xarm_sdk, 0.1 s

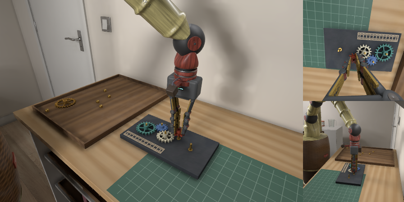R 683 -282 906, -1 0 -100, -42 91 1, 16. Camera 316 -639 1277, 51 72 -48, 82 -57 0
arm.set_servo_cartesian([682.8, -282.4, 906.0, 179.6, -0.2, -155.5])
arm.set_gripper_position(104)

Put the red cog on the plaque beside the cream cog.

arm.set_servo_cartesian([682.5, -281.9, 898.9, 179.6, -0.2, -155.4])
arm.set_gripper_position(0)
